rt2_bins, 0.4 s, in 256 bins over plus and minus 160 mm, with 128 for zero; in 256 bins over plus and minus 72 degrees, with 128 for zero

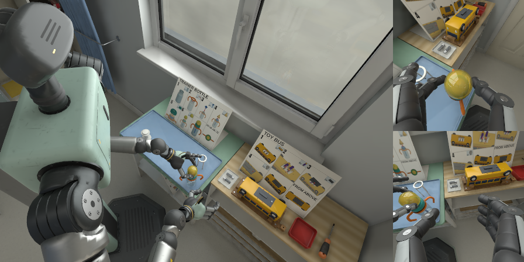R 452 -129 210, 68 40 -62, 51 -86 -1, 76, tips 0 -48 145, 23 46 146, 0 46 147, -23 46 147. L 435 48 156, 66 -32 -67, -46 -89 -3, 44, tips 0 32 145, 23 -82 144, 0 -30 146, -23 -79 144. Base. Camera 267 -426 1139, 20 58 -79, 97 -24 7

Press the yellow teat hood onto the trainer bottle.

0 128 128 128 128 128 128 99 128 128 128 128 128 128 128 128 128 128 128 128 128 128 123 128 128 128 195 128 128 128 128 128 128 128 128 128 128 128 128 128 128 128
